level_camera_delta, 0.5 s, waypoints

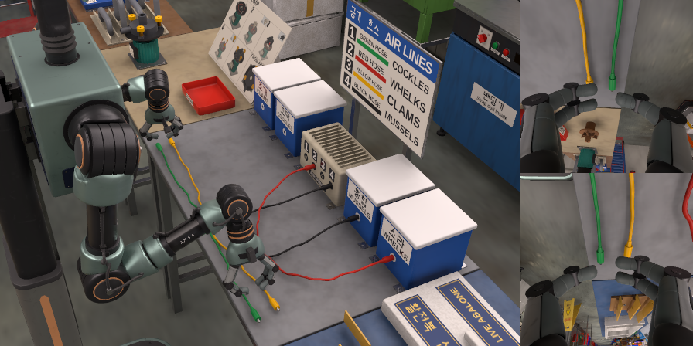R -9 1139 996, 19 95 -23, 88 -6 47, 23, tips 0 -20 129, 12 19 130, -12 19 131. L -301 1142 1627, -5 96 28, -93 5 -36, 22, tips 0 20 129, 12 -19 130, -12 -19 130. Base. Camera 1202, 0 62 78, 100 0 0

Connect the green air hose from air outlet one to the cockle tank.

R492523490500506500501t500499500i500500500m500500500 L487522505500494501499t500500500i500500500m500500500 B500500500
